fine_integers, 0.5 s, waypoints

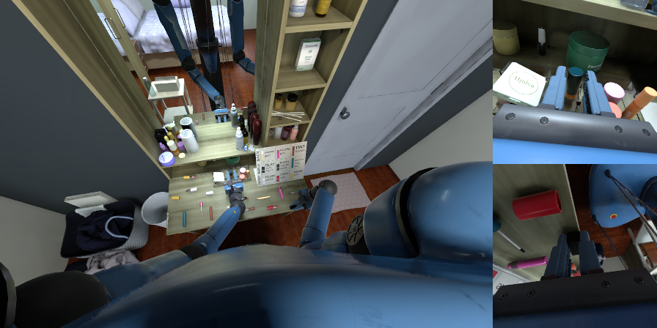R 324 -325 19, 0 42 -91, -100 1 0, 17. L 564 -12 67, 98 2 -19, 2 -100 0, 28. Base. Camera 98 -13 893, 52 -10 -85, -19 -98 0
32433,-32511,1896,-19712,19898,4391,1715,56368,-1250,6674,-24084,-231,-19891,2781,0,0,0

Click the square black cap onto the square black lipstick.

33526,-31479,5976,-19711,19902,4392,32,51353,-1480,6862,-26940,-2896,-18529,2781,-8,41,-4
